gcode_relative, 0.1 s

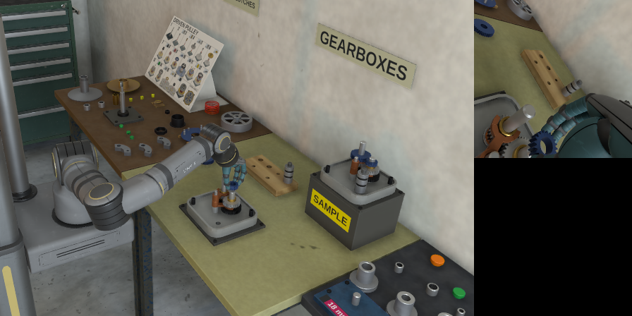R 445 -165 123, -1 -1 -100, 95 32 -1, 23, tips 14 20 105, 20 56 106, 6 56 105. Base. Camera -259 -1198 947, 49 71 -51, 84 -53 6

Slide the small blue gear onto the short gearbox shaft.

G91 G1 X-0.2 Y-0.4 Z-3.3 A0.0 B0.0 C0.0 S8.6
